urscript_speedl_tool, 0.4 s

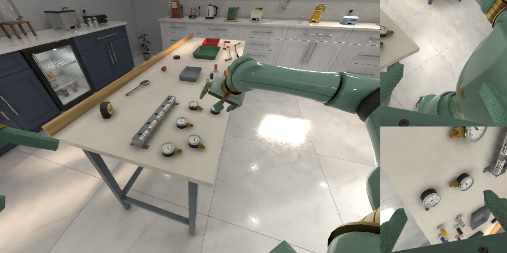R 101 326 517, -22 79 58, -91 -38 17, 110. L -231 185 125, 88 46 11, 24 -24 -94, 110. Camera 453, 0 66 75, 100 0 0

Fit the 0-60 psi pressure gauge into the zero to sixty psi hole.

speedl(in_tool([-0.040, -0.029, 0.020, 0.06, -0.12, 0.66]), a=5) # right
rq_move(0) # right
speedl(in_tool([0.000, 0.000, 0.000, 0.00, 0.00, 0.00]), a=5) # left
rq_move(0) # left
